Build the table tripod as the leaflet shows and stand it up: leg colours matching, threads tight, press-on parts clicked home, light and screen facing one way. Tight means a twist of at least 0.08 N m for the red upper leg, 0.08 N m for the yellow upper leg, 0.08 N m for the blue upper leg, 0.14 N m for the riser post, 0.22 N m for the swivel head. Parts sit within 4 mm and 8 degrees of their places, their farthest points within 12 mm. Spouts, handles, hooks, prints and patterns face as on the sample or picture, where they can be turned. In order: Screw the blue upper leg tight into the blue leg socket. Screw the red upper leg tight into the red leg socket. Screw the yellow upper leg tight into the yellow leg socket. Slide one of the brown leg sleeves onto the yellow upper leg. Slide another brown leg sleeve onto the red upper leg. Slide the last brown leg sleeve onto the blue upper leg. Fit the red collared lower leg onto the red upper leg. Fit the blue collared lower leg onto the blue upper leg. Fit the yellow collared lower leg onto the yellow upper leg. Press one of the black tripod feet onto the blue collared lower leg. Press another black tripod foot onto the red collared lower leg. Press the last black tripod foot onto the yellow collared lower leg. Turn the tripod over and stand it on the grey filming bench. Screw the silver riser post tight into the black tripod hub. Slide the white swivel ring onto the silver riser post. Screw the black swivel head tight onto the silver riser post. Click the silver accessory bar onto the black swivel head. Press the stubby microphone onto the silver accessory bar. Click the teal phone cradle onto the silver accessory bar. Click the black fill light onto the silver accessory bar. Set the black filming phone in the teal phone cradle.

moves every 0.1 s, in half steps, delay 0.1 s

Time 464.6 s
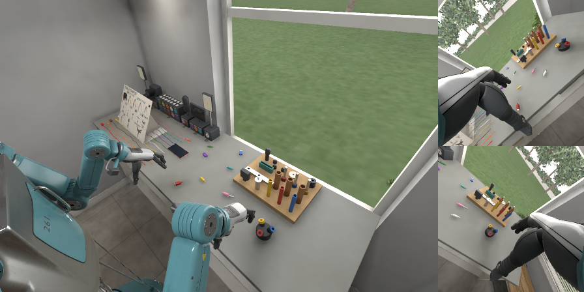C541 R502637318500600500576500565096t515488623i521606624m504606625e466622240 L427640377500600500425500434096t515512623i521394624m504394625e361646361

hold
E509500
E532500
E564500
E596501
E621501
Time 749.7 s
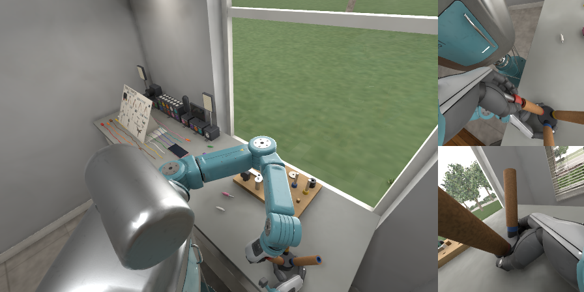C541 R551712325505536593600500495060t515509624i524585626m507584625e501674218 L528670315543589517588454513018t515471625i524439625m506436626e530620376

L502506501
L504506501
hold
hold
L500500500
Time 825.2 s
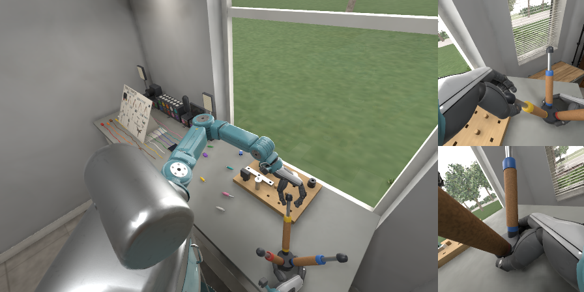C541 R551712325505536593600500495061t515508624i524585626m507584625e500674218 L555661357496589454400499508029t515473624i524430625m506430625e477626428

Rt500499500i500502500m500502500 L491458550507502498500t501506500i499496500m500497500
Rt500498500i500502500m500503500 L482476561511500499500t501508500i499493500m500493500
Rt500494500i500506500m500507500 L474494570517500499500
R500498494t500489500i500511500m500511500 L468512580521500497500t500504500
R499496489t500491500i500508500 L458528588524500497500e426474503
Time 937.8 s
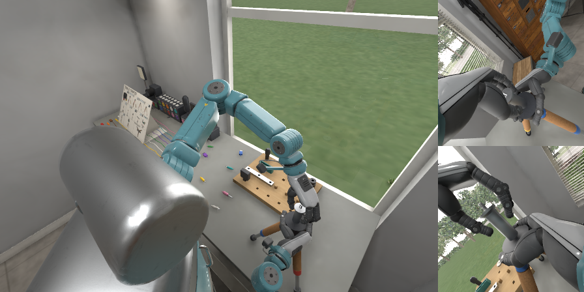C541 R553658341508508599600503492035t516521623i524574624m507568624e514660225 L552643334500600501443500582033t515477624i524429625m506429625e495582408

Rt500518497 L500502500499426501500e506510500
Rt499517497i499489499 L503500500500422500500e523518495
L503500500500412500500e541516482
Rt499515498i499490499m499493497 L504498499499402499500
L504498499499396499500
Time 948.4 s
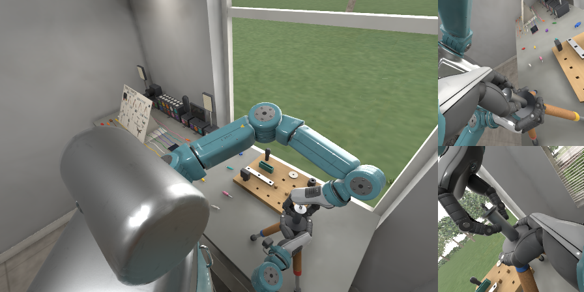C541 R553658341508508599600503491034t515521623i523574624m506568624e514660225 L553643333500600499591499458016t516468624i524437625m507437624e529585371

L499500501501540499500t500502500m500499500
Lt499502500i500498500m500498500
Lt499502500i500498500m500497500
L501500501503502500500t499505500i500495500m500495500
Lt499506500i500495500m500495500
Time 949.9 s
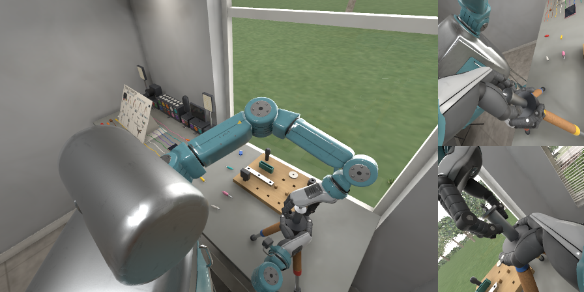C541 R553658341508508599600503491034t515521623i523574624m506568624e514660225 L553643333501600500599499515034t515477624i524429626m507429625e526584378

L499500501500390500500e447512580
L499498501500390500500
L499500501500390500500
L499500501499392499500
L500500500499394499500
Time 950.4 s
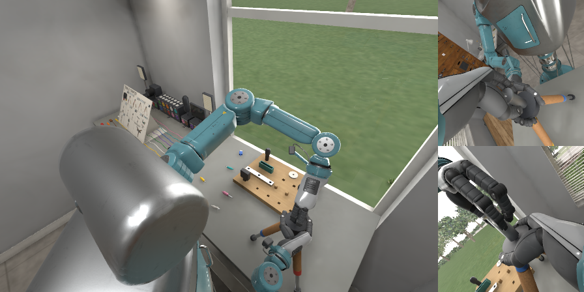C541 R553658341508508599600503491034t515521623i523574624m506568624e514660225 L552643334500600502547498588034t515477624i524429626m507429625e511586398

L499500499497394500500
L500498497497404500500
L500498497497418500500
L499500499499426501500
L499500499500428500500e489486500
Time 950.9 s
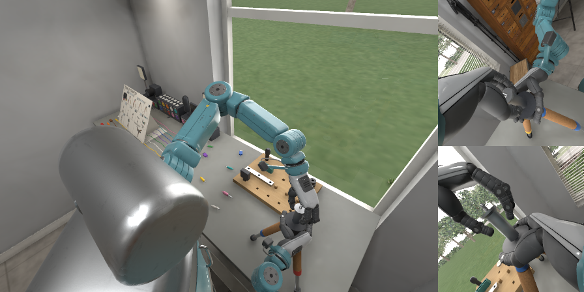C541 R553658341508508599600503491034t515521623i523574624m506568624e514660225 L552643333500600501456499590034t515477624i524429626m507429625e495583408

L500500500501426501500e503502500
L503500500500424500500e517514497
L503500500500414500500e537518486
L503500500499402499500i500502500
L504500499499394499500t500496501i500506500m500504501
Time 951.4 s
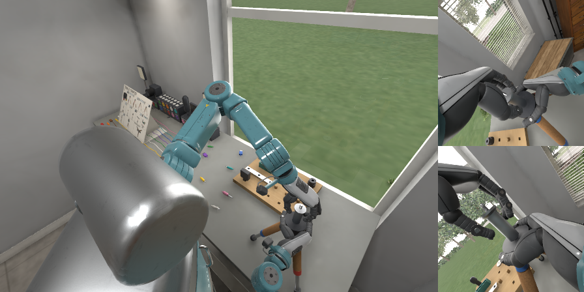C541 R553658341508508599600503491034t516521623i523574624m506568624e514660225 L552643333499600501406499533034t515477624i524429626m507429625e498583406

L503498497500392500500
L501500499500406500500t500496500i500506500m500505500
L501500499500428500500t500494500m500506500
L500502500500456500500t501492498i499504499m500504498
Lt502480494i498509497m499509496
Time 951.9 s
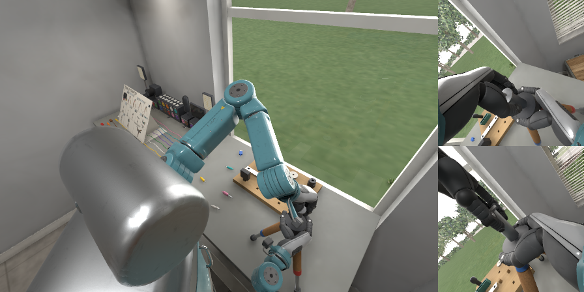C541 R553658341508508599600503491034t516521623i523574624m506568624e514660225 L552643333500600499414499450022t515473624i524436626m507434626e514576389

L499500501t503473489i498513495m499513494
Lt502483494i499509497m499509497
Lt501488496i499506498m500507497
Lt500489497m500506498
L501500501500516500500
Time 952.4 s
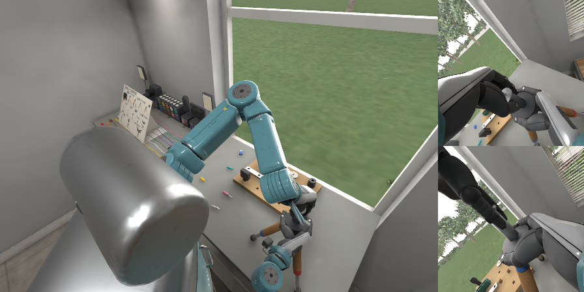C541 R553658341508508599600503492034t516521623i523574624m506568624e514660225 L552643333500600500418500443016t516468623i524438625m506436625e516576387

L500500503500538500500t500490497i499505499e474504534
L500500503499566501500m500505498
L499500501497592500500t500488496m500505498
L499500504499604499500t499487496i499506498m500506498
L499500504499606499500t499486496e427544565
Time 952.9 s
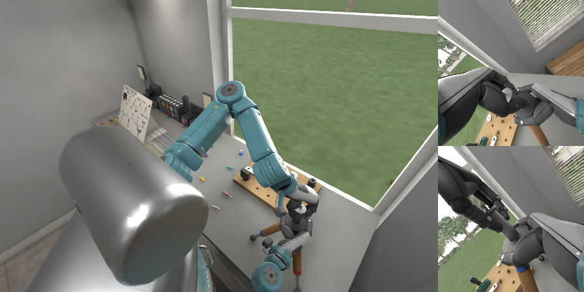C541 R553658341508508599600503491034t516521623i523574624m506568624e514660225 L552643333499600499400499495016t516468624i524438625m506436625e507580399

L500500503497600500500i499508498m500507498
L501500501497592500500
L503500503497586500500t498488496i499507498
L503500503499584499500t498489497i499506498m500505498
L504500501497584497500t498491498i499505499e514532500
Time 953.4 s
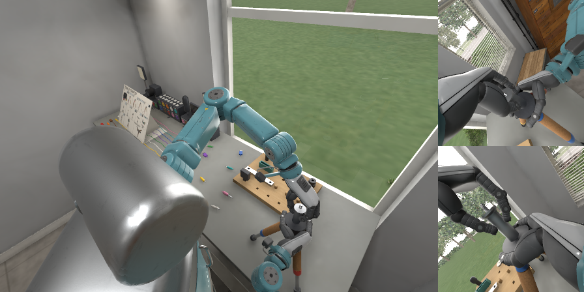C541 R553658341508508599600503491034t515521623i523574624m506568624e514660225 L552643333498600499427499568016t516468624i524438625m506436625e494589410

Re503502500 L504500501497586500500t497493498i499504499m500503499e534546489
L504500501499596501500t497494498i499503499
L504500501497606500500t497496499i499503499m500502500
L503500500497612500500t497497499i499502499
L504500499499612499500i499503499
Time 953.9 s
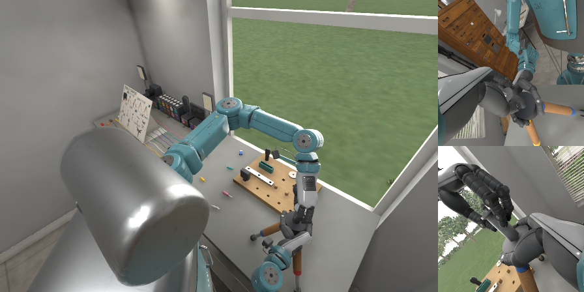C541 R553658341508508599600503491034t516521623i523574624m506568624e514660225 L552643334498600499513501599017t515469624i524437626m506436626e505597406

L503502497500612500500m500503499e576500426
Rt498516497 L500502497500612500500i500504499e570492420
L500500497500612500500t499495499i500505499e560486419
L501500499500612500500t499494499m500503499
L500502497500612500500t499494498e539468426
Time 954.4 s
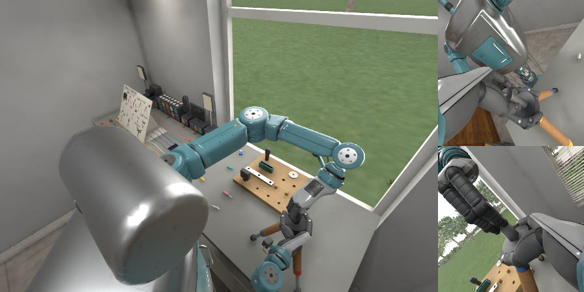C541 R553657341508508599600503491034t515521623i523574624m506568624e514659225 L553643334499600500592501540017t514469624i524438625m506436625e523597387

L500502497500612500500e526438430
L500500497500612497500t499496499i499503499m500502499e514428437
L500500497499604499500t499497500i499502500m500501500e503444455
L499500499500584500500t500499500i500501500e500462469
L499500499500558500500t500501500i500499500m500499500e497470480
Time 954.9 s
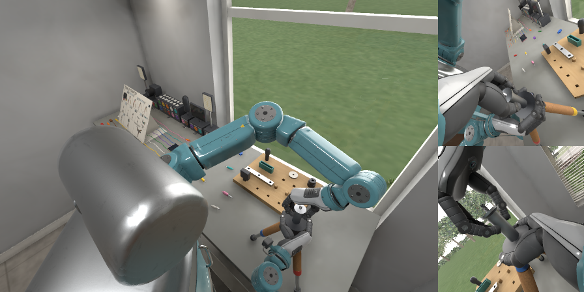C541 R553658341508508599600503491034t515521623i523574624m506568624e514660225 L553643334500600500588500452018t514470624i524438626m506436625e529584370

L500502500501530499500m500498500
Lt500502500i500498500m500497500
L500500500500500500500t500502500i500497500m500497500
Lt500506500i500492500m500494500
hold
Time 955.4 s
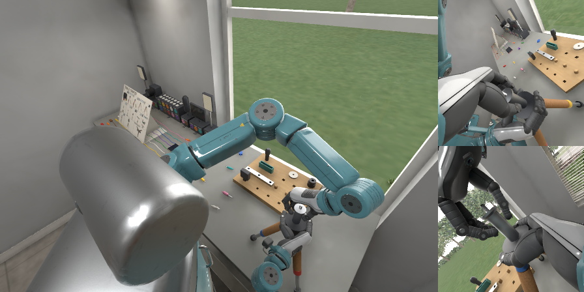C541 R553658341508508599600503491034t515521623i523574624m506568624e514660225 L553643333500600500571500430023t515472624i524435626m506433626e529581368

hold
hold
L500500500500476500500t501501500
L501500501500448500500e497502508
L501502501500420500500
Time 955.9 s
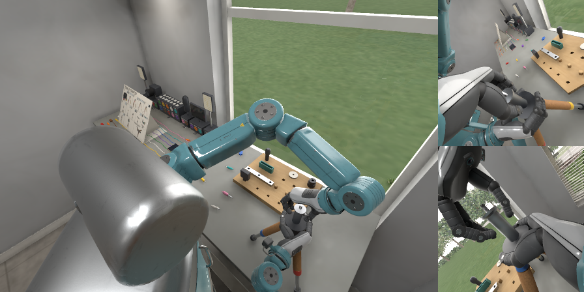C541 R553658341508508599600503491034t515521623i523574624m506568624e514660225 L553643333500600500580500440034t515477624i524428626m506428626e529581368

L501500501500398500500e490508532
L501502501500388500500
L501500501500386500500e472502558
L499500501500384500500e461508574
L499500501500384500500e452526588
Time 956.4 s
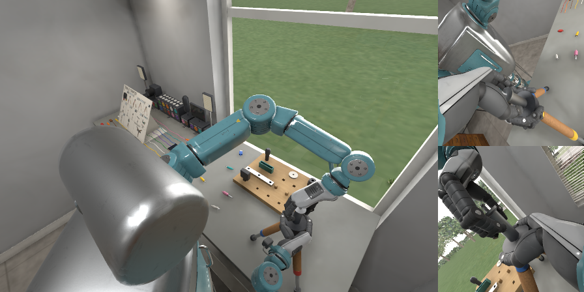C541 R553658341508508599600503491034t515521623i523574624m506568624e514660225 L553644334500600501595499532034t515478624i524428626m506428626e525583378

L500500503500386500500
L500500503500386500500
L499500501500386500500
L499500501500388500500e421490563
L499498499499396499500
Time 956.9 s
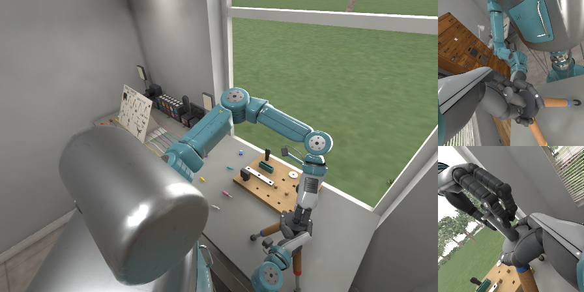C541 R553658341508508599600503491034t515521623i523574624m506568624e514659225 L553644334499600502517499598034t515478624i524428626m506428626e509586400

L499498499499404499500e440476530
L499500499500412500500
L499500499500422500500
L500500497499428501500
L501500499499428501500t500496500i499505500m500504500e493488498
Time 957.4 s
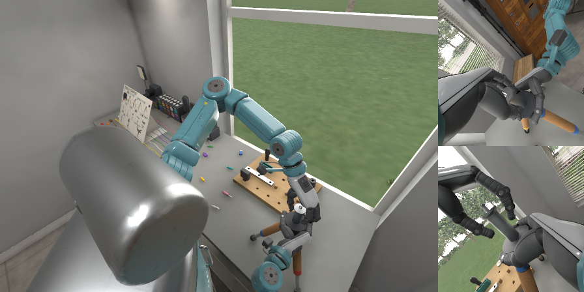C541 R553658341508508599600503492034t515521623i523574624m506568624e514660225 L552644334499600501439499580034t515478624i524428626m506428626e495579407

L500500500500426500500t500495500i499506500m500506500e506514503
L501500501500424500500t500495500i500506500e518524502
L503498500499424499500t500496500i500505500m500505500e531522492
L504500499499430499500t500496500
L501500499500446500500t500494499i499504499m500504499
